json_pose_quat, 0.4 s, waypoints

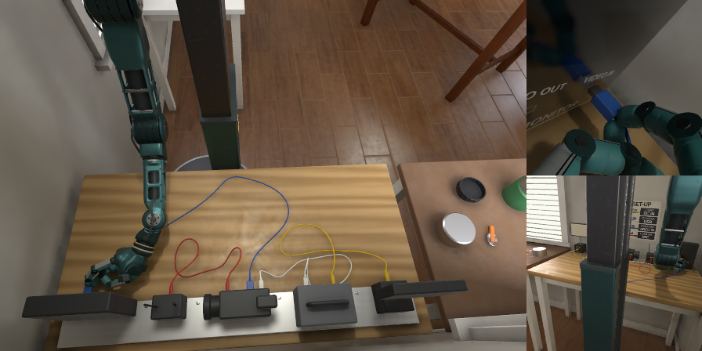R 247 526 51, 88 42 -20, 45 -88 14, 14, tips 0 29 104, 11 6 150, -5 3 148. Base. Camera -187 680 967, -6 -46 -89, -100 7 3
{"arm": {"position": [0.247, 0.526, 0.051], "rotation": [0.097, -0.740, -0.224, -0.627], "gripper": 0.014, "thumb": [0.000, 0.029, 0.104], "index": [0.011, 0.006, 0.150], "middle": [-0.005, 0.003, 0.148]}, "base": [0.000, 0.000, 0.000]}

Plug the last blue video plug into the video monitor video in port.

{"arm": {"position": [0.253, 0.528, 0.047], "rotation": [0.095, -0.737, -0.225, -0.630], "gripper": 0.010, "index": [-0.002, 0.000, 0.143], "middle": [0.008, -0.005, 0.138]}, "base": [0.000, 0.000, -0.001]}
